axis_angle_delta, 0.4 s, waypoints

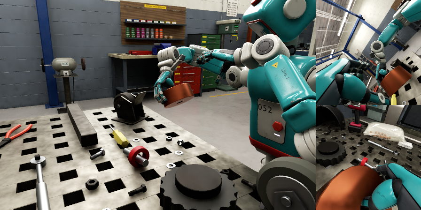R 330 -180 156, -18 60 -78, 98 10 -15, 33, tips 5 9 82, 14 51 83, 3 53 83, -8 52 80, -19 47 72. L 266 -82 246, 14 -65 -74, -19 72 -67, 60, tips 10 4 82, 14 -65 83, 2 -66 83, -8 -67 81, -19 -66 69. Camera 669 370 315, -46 -85 -27, -88 47 1

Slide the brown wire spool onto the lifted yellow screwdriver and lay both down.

right position: -2.4 5.1 2.5; rotation: 0.97 0.21 -0.14 13.4; gripper: 1.9; thumb: 1.3 4.1 -2.0; index: -0.1 -2.3 -0.7; middle: 0.1 -1.6 -0.5; ring: 0.1 -0.8 -0.1; little: 0.1 -0.3 0.0
left position: -0.5 0.0 -0.2; rotation: 0.21 0.97 -0.09 0.6; gripper: 6.0; thumb: 0.0 0.0 0.0; index: 0.0 -0.1 0.0; middle: 0.0 0.0 0.0; little: 0.1 0.0 0.0
